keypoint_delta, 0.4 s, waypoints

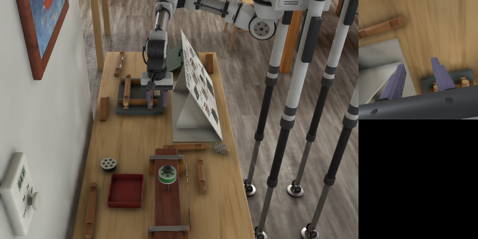R -55 928 1251, 0 100 0, -100 0 -3, 45. Base. Camera 1094, 2 63 78, 100 -3 0

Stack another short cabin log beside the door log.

R567499350499501499499500500 B500500500
